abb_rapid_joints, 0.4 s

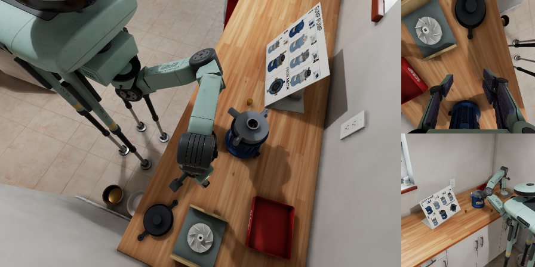R joints -24 117 72 87 62 107 34, 661 -219 176, 0 0 -100, -96 29 0, 62. Torso joints 618. Base. Camera 723 -331 798, -18 37 -91, 88 47 2
MoveAbsJ [-23.7,117.3,72.0,87.4,62.4,106.9,34.5], vmax, fine, tool0;
g_MoveTo 62.3;
Set_torso [618.4];
Set_base [0.0,0.0,0.0];

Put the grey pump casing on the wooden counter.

MoveAbsJ [-32.0,117.8,68.3,82.5,63.1,112.7,45.4], vmax, fine, tool0;
